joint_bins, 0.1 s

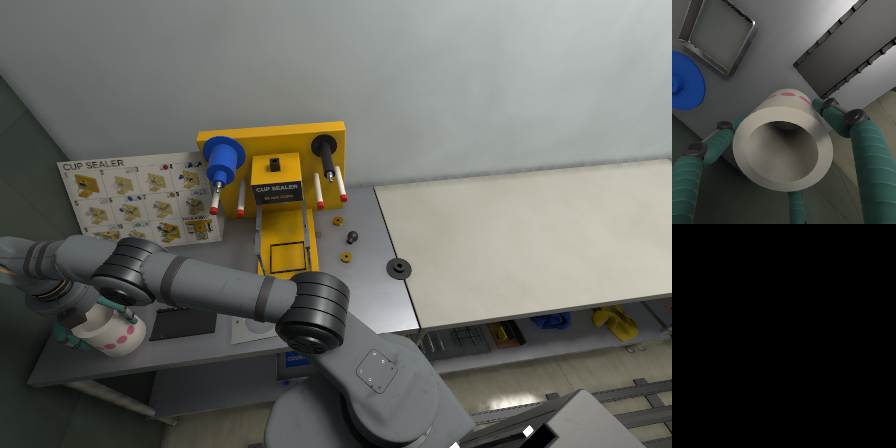R joints -18 -32 73 31 -27 84 -131, 563 462 85, 8 4 -100, -38 -92 -7, 105. Torso joints 775. Base. Head -31 48. Camera 8 129 807, 57 -34 -75, -51 -86 0

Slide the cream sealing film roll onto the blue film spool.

129 127 120 132 126 133 126 131 128 128 128 128 128 128
